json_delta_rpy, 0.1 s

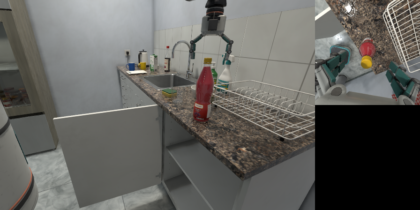R 632 -535 1190, -9 -1 -100, 3 -100 0, 120. Camera -54 -575 1259, 86 34 -39, 37 -93 0

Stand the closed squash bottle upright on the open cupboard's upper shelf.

{"arm": {"position": {"x": -0.7, "y": 0.4, "z": -5.0}, "rotation": {"roll": -0.2, "pitch": 3.0, "yaw": 2.9}}}
